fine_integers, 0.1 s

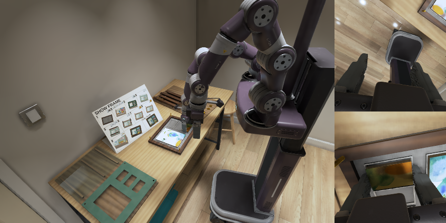R 434 -51 31, 1 0 -100, 23 97 0, 74. L 316 267 320, 2 0 -100, 11 -99 0, 78. Base. Camera 225 854 870, 28 -75 -60, -95 -29 -9
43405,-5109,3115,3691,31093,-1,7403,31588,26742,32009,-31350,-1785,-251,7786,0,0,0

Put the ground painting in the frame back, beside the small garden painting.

43352,-5059,2845,3671,31083,22,6616,31571,26761,32002,-31343,-1785,-249,7786,5,-9,2
